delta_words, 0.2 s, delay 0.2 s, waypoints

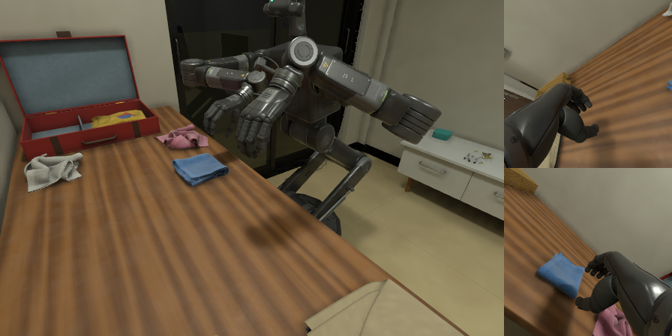R -108 364 864, -37 90 -23, -66 -43 -61, 55, tips 15 12 125, 21 81 125, 4 82 125, -13 82 121, -28 84 109. L 5 279 568, -7 99 -7, 71 10 70, 36, tips 15 -21 124, 21 -72 125, 4 -72 125, -12 -73 122, -27 -75 109. Base. Camera 471, 0 51 86, 100 0 0

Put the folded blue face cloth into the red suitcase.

R down 7 near 16 tipaway 0 open 1t500500500i500500500m500500500r500500500l500500500 L right 0 tipaway 0 open 1t500500500i500500500m500500500r500500500l500500500 B500500500
